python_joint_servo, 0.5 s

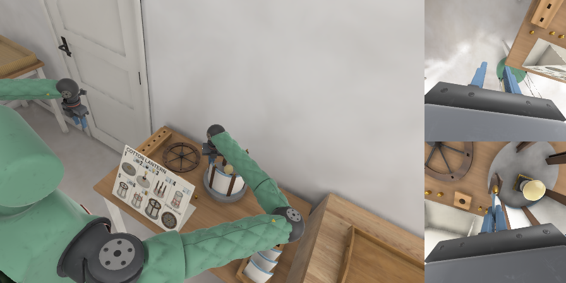R joints 75 43 -86 104 78 -87 29, 757 -161 966, 0 0 -100, 54 -84 0, 4. L joints 97 89 -100 134 -92 87 49, 504 456 1081, 0 0 -100, 7 -100 0, 36. Torso joints 768. Base. Camera 2 -463 1981, 63 26 -73, 49 -86 11
right.servo_j([1.314, 0.748, -1.497, 1.823, 1.359, -1.519, 0.502])
right.gripper.move(0.004)
left.servo_j([1.687, 1.552, -1.743, 2.344, -1.614, 1.525, 0.862])
left.gripper.move(0.036)
torso.move(0.768)
base.move(0.000, 0.000, 0.000)

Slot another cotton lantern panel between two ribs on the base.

right.servo_j([1.347, 0.754, -1.495, 1.836, 1.389, -1.537, 0.504])
right.gripper.move(0.022)
